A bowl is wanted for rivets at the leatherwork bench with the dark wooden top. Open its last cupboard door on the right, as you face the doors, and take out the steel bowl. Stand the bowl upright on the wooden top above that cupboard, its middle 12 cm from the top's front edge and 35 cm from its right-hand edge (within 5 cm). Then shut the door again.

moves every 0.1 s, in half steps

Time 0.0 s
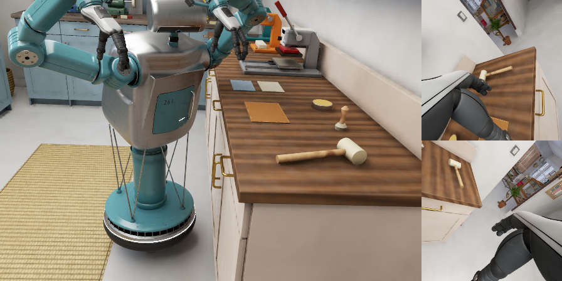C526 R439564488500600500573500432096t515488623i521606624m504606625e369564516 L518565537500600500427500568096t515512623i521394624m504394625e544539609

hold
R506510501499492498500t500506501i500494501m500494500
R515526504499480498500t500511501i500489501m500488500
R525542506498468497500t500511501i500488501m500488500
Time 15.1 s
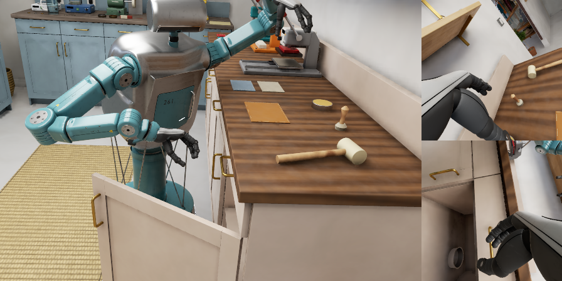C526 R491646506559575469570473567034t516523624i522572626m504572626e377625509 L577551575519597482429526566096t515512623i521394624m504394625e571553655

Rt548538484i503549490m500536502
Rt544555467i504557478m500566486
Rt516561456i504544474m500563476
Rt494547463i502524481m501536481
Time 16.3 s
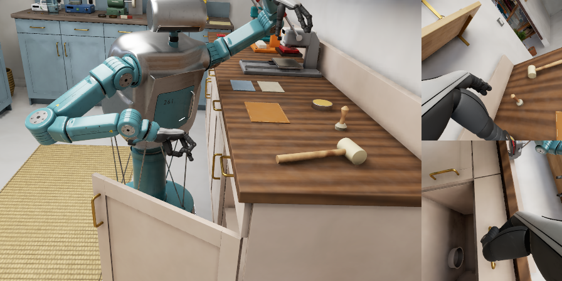C526 R491646506559575469570473567000t531555585i517553626m506544581e377625509 L577551575519597482429526566096t515512623i521394624m504394625e571553655

Rt492491496i500495499m500499494
Rt498498499m500500498
R510486503506502498500t498498499i500498499
R525464506513504498500t498499499i500499500
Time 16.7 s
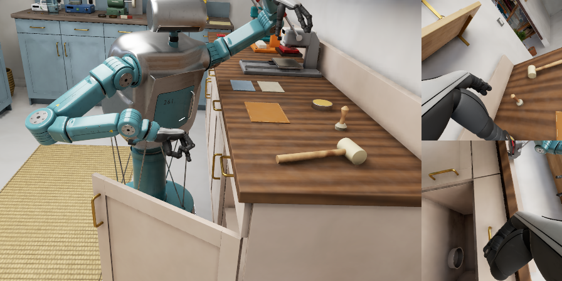C526 R492645507559575470570472566000t523545582i517548625m506544575e378625509 L576551575519597482429526566096t515512623i521394624m504394625e571553655

R542444509519506496500
R551430512524506495500t499500499i500499500
R558420517528506494500
R563412520529508496500
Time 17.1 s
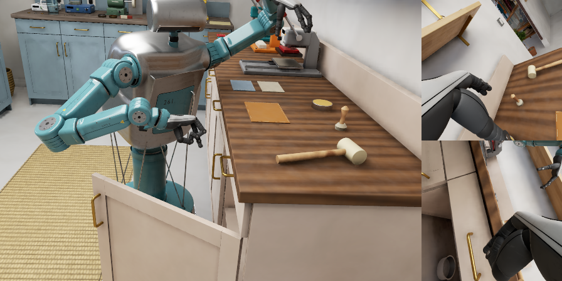C526 R502632509560577480572459557000t521545581i517548625m506544575e390628501 L576551575519597482429526566096t515512623i521394624m504394625e571553655

R570412523530508497500
R576416525529508498500
R584430529528510501500
R594444535526510505500
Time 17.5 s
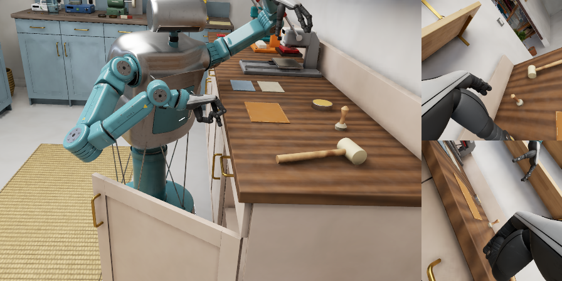C526 R517615515559580493575449542000t521544580i517548624m506544575e415631494 L576551575519597482429526566096t515512623i521394624m504394625e571553655

R600456540523510508500
R601466545520512510500
R600472547517516510500
R600478550516518508500
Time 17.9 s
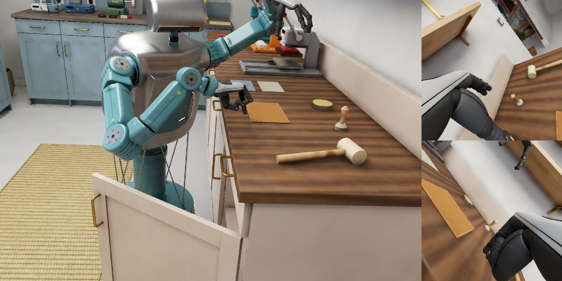C526 R538608524553585500582449528000t521544580i517548624m506544575e445627494 L577551575519597482429526566096t515512623i521394624m504394625e571553655

R599482556513518508500
R599486559512518506500
R597490563509522506500e598468547
R594494565508524504500e589460549
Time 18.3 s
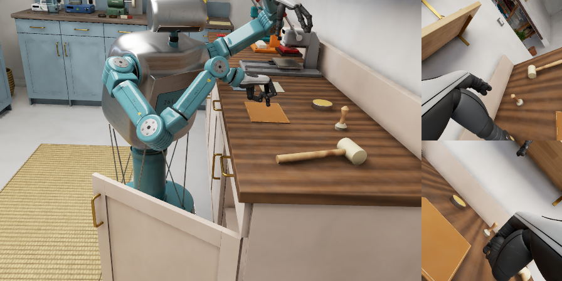C526 R558605537547588501587453512000t521544580i517548624m506544575e468621503 L577551575519597483429526566096t515512623i521394624m504394625e571553655

R590500567507524502500e582468559
R588506571506526501500e576474571
R580518573505526496500e561468562
R565530574504526495500e548460547
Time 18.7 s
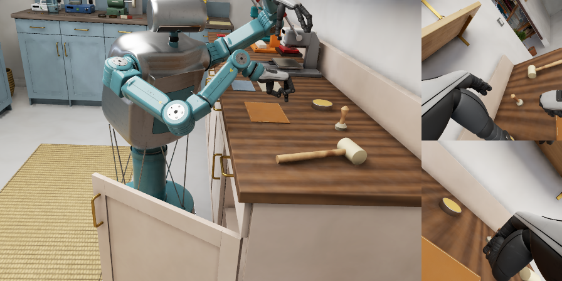C526 R576606551546589496588454494000t521544580i517548624m506544575e484613516 L577551575519597482429526566096t515512623i521394624m504394625e571553655

R543546558502522496500e530466530
R519558538500518497500e515480514
R502556519500512500500e502488499
R496548508e497490492
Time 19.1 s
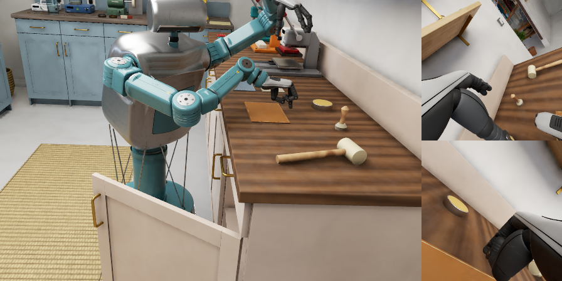C526 R582617560547588490586452482000t521544580i517548624m506544575e488608520 L577551575519597482429526566096t515512623i521394624m504394625e571554655

R498530501501502502500e496490491
R497514500
R499504498
R500500500500500500500
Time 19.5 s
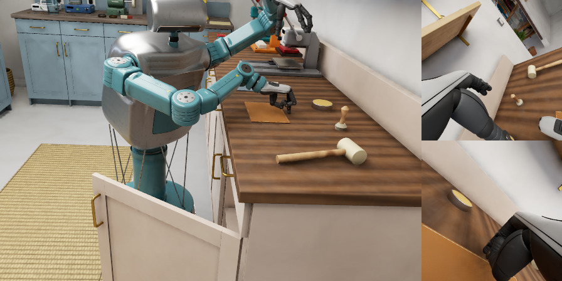C526 R581620560546588490586453481000t521544580i517548624m506544575e488607519 L577551575519597482429526566096t515512623i521394624m504394625e571553655

R500500500
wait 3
R500502500
hold
hold
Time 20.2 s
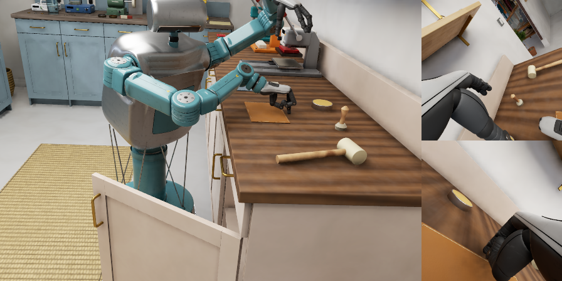C526 R581621560546588490586453481000t521544580i517548624m506544575e488607519 L577551575519597482429526566096t515512623i521394624m504394625e571553655

hold
R500502500
hold
R498502501
R493500500
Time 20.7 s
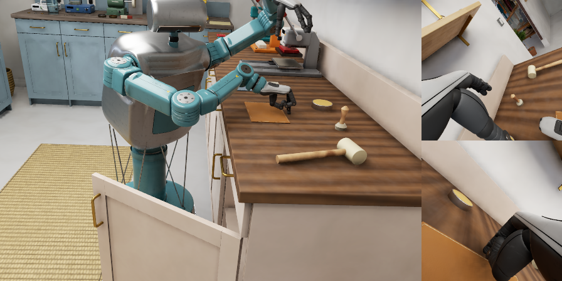C526 R581621561546588490586453481000t521544580i517548624m506544575e488607519 L577551575519597482429526566096t515512623i521394624m504394625e571553655

R484500499
R479502498
R476502498
R472502499
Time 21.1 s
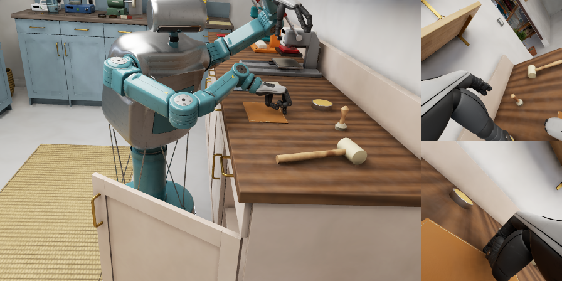C526 R577621560546588490586453481000t521544580i517548625m506544575e486608516 L577551575519597482429526566096t515512623i521394624m504394625e571553655

R466500498
R462502499
R457502500
R453502498
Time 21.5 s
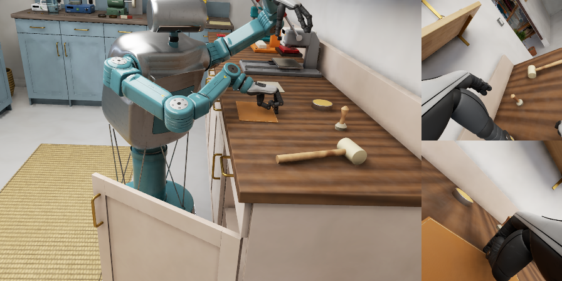C526 R568621560546588490586453481000t521544580i517548625m506544575e483610513 L577551575519597482429526566096t515512623i521394624m504394625e571553655

R449502496
R448502497
R446502498
R449502498
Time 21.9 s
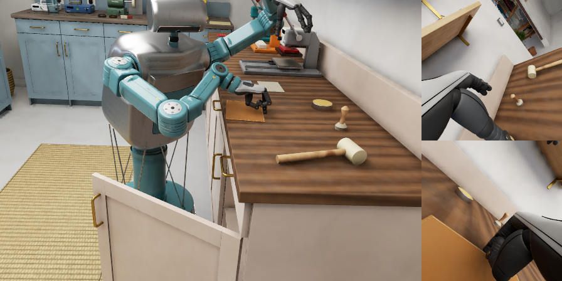C526 R557622559547588490586452481000t521544580i517548625m506544575e478612508 L577551575519597482429526566096t515512623i521394624m504394625e571553655

R453502498
R459502498
R463502498
R468502497
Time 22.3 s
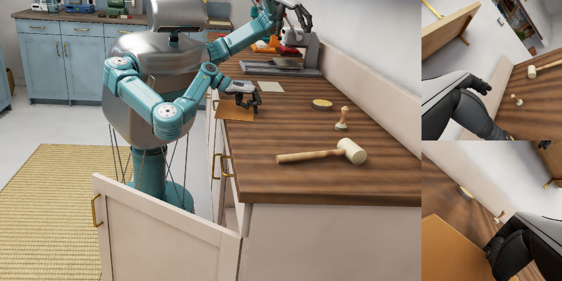C526 R549622559546588490586453481000t521544580i517549625m506544575e475614506 L577551575519597482429526566096t515512623i521394624m504394625e571553655

R473502498
R486502501
hold
R500502500i500498499
hold
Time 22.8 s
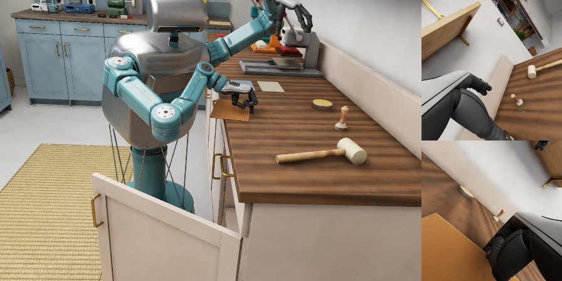C526 R546622559546588490586453481000t521544580i517549625m506544575e473614505 L577551575519597482429526566096t515512623i521394624m504394625e571553655

R500500500i501497499
R504488495i500499500
R509472486
R515456476i500498499
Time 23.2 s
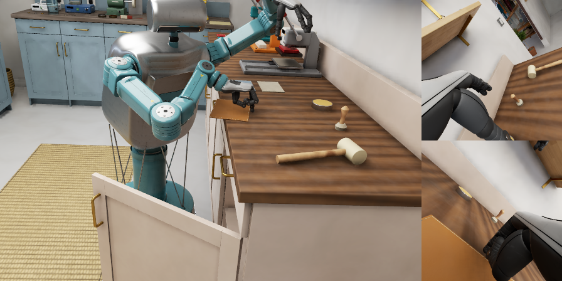C526 R547619558546588490586453481000t521544580i517549625m506544575e474613504 L577551575519597482429526566096t515512623i521394624m504394625e571553655

R515450474i500499500
R514452475
R512460479
R509474486
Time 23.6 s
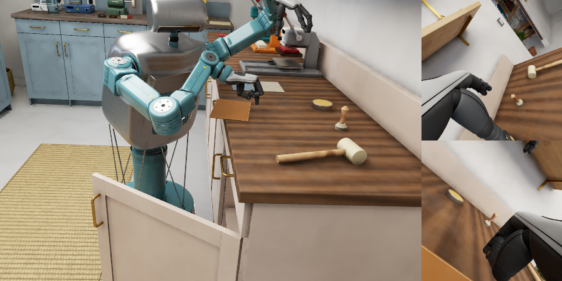C526 R549610552546588490586453481000t521544580i517548625m506544575e473607502 L577551575519597482429526566096t515512623i521394624m504394625e571553655

R505488494
R502496499
hold
hold
Ri500501500
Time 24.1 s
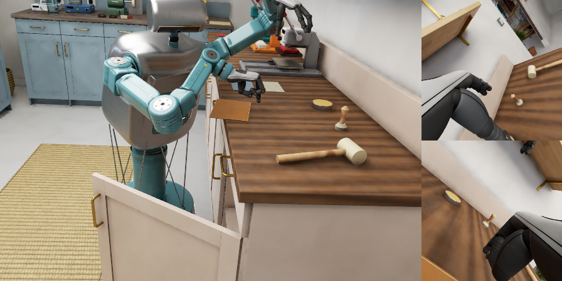C526 R550608552546588490586453481000t521544580i517548625m506544575e473607502 L577551575519597482429526566096t515512623i521394624m504394625e571553655

Rt500500510i499510503m500500505
Rt498489531i499530504m499503522
Rt495464542i502546502m498526543
Rt495447531i503544498m498550543
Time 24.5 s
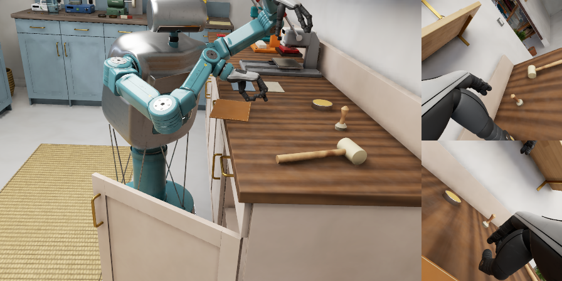C526 R550608552546588490586453481030t518524619i517582629m505556610e473607502 L577551575519597482429526566096t515512623i521394624m504394625e571553655

Rt496455512i503527497m499557526
Ri503516496m500533507
Rt500491498i502507498m500518500
Rt500496499
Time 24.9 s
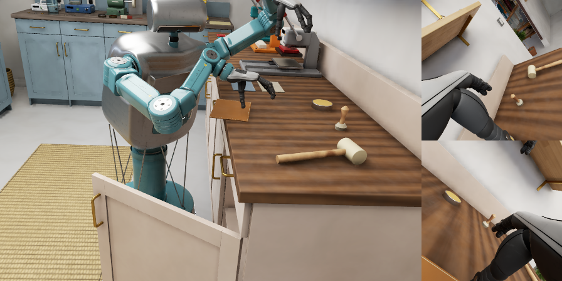C526 R550608552546588490586453481096t515489623i521605624m504603626e473607502 L577551575519597482429526566096t515512623i521394624m504394625e571553655

hold
R499500496500498497500t500508501i500496501m500495499
R496496485503490488500t500514501i500491501m500489499
R491492474506480478500t500515501i500488501m500488500e437526460
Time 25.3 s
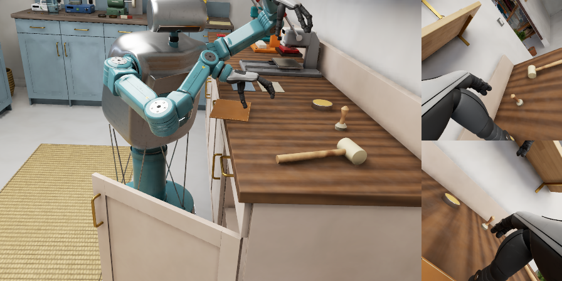C526 R550607550551586494584448484084t515499624i521598626m504598625e471608500 L577551575519597482429526566096t515512623i521394624m504394625e571553655

R485492466508472471500t500513500i500488500m500487500
R476492461509468466500t500513500i500489500m500487500
R462494456510464460500t500514500i500489500m500488500
R448494454512462459500t500506500i500489500m500488500
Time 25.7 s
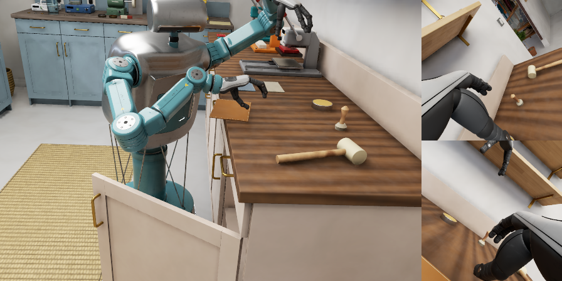C526 R544605542570570513570429499053t515514624i521584626m504582625e448618491 L577551575519597482429526566096t515512623i521394624m504394625e571554655

R435496454512462459500t500504500i500490500m500495500
R424498455510464457500t500502500i500495500m500495500
R410504453512464456500t500503500i500497500
R401514451514464459500t500501500i500498500m500499500
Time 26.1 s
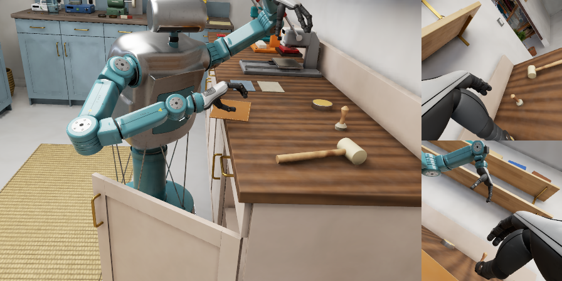C526 R528605533581545538545411508044t515517624i521576626m504576625e416621489 L577551575519597482429526566096t515512623i521394624m504394625e571554655

R399528455514466462500t500506499i500494499m500498500
R400544463512468466500t499500500i500499500m500500501
R401556471512470469500t499500500m500499500
R409562485513472470500t500499500
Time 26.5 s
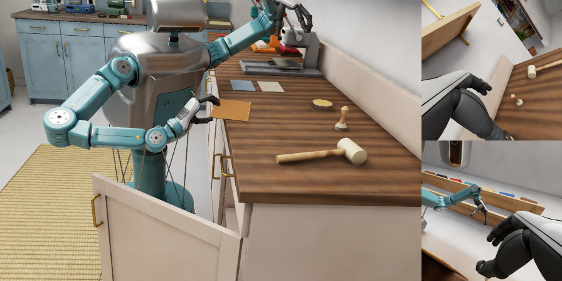C526 R506613527579521558521402507041t515519624i521574626m504575625e397617492 L576551575519597482429526566096t515512623i521394624m504394625e571554655

R430564507511474472500
R459560528511478474500
R494544542510482480500
R517526542506488488500
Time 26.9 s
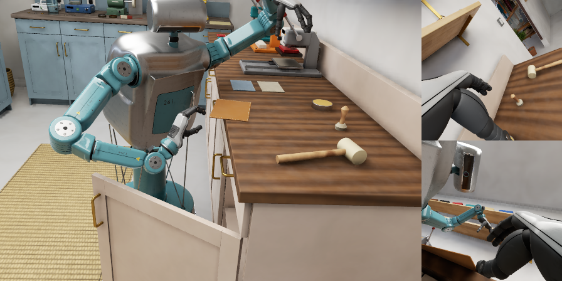C526 R499623533572503569503400502041t515519624i521575626m504575625e398625495 L576551575519597482429526566096t515512623i521394624m504394625e571554655

R518510527
hold
R501500502500500500500
hold
Rt500501500i500498500m500499500
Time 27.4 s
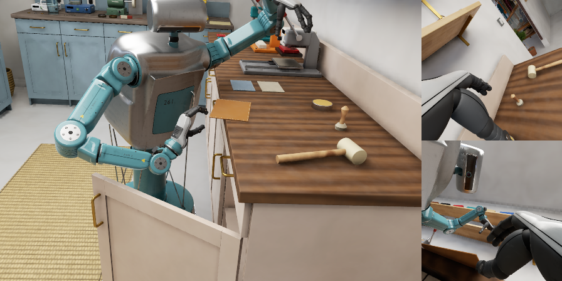C526 R501623536571502570502400501041t515519624i521575626m504575625e402629496 L577551575519597482429526566096t515512623i521394624m504394625e571554655

R509502508t500505500i500495500m500495500
R522502523502498499500t500501500i500498500m500499500
R535502536t501509499i500494499m500497500
R541502542t500502500i500499500
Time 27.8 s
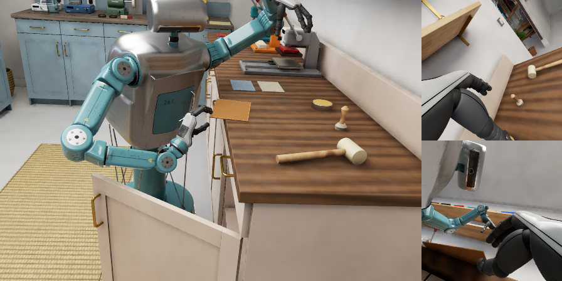C526 R506624541570501571501400501031t516524624i521569625m504572625e406632497 L577551575519597482429526566096t515512623i521394624m504394625e571554655

R540500540502500499500t500505499i500495499
R536500538t499497501i501501500
R531502532502498499500t500498501
R525502526
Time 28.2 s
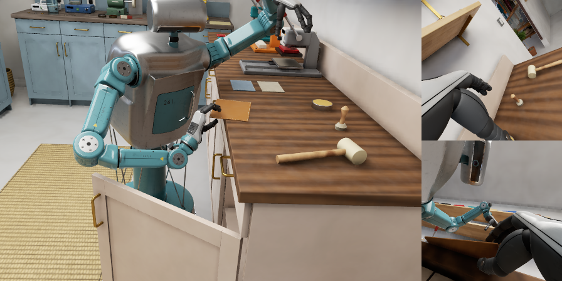C526 R514624548570500572500400499031t515523624i521569625m504570625e414638499 L577551575519597482429526566096t515512623i521394624m504394625e571554655

R515500516
hold
hold
Rt500502500m500499500
Rt500506500i500496500m500495500
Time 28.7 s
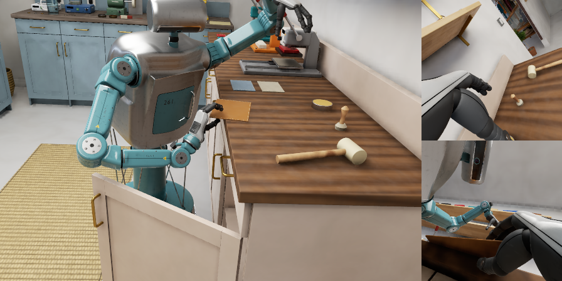C526 R515624550570500572500400499030t515524625i522569625m504570625e416639499 L577551575519597482429526566096t515512623i521394624m504394625e571554655

hold
Rt500506500i500496500m500495500
Rt500505500i500496500m500495500
Rt500505500i500496500m500495500
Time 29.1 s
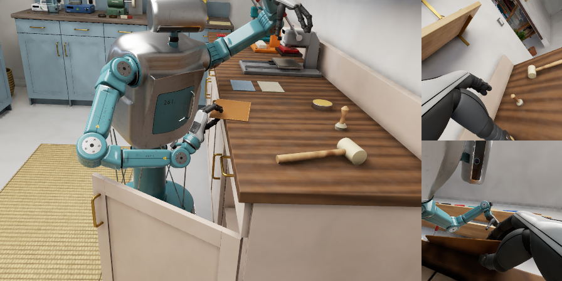C526 R515624550570500572500400499017t516532625i522564625m504563625e416639499 L577551575519597482429526566096t515512623i521394624m504394625e571554655

Rt500505500i500496500m500495500
Rt499505500i500496500m500495500
Rt499505500i500496500m500495500
Rt500505500i500496500m500495500
